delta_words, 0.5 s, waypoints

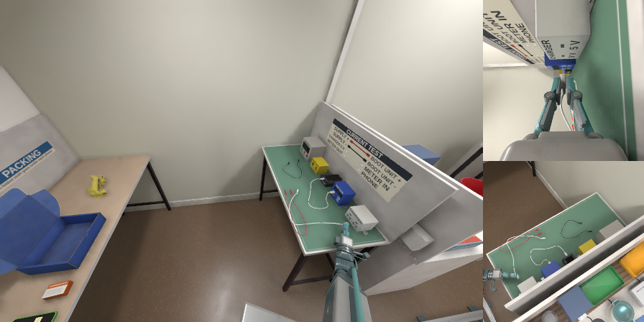R 567 832 461, 46 0 89, 0 100 0, 8. Base. Camera 877, 0 63 78, 100 0 0

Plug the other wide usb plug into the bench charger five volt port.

R right 7 away 1 tipaway 0 close 8 B500500500
